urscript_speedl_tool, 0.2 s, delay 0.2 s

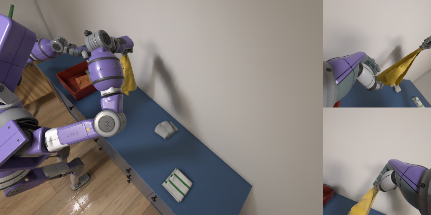R -94 538 646, 5 94 33, 68 -28 68, 0, tips 9 42 124, 17 47 124, 6 45 63, -10 43 55. L -270 709 724, 66 38 -65, -70 1 -71, 30, tips 15 -24 125, 23 -70 125, 6 -69 125, -10 -40 66. Base. Camera 1000, 14 83 53, 99 -16 0

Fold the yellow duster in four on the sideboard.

speedl(in_tool([-0.001, -0.016, -0.005, 0.04, 0.04, -0.48]), a=5) # right
rq_move(255) # right
set_thumb([0.000, 0.000, 0.000]) # right
set_index([0.000, 0.000, 0.000]) # right
set_middle([0.000, 0.000, 0.000]) # right
set_ring([0.000, 0.000, 0.000]) # right
speedl(in_tool([-0.008, -0.022, 0.042, -0.24, 0.07, 0.09]), a=5) # left
rq_move(175) # left
set_thumb([0.000, 0.000, 0.000]) # left
set_index([0.000, 0.000, 0.000]) # left
set_middle([0.000, 0.000, 0.000]) # left
set_ring([0.000, 0.000, 0.000]) # left
set_base([0.000, 0.000, 0.00])
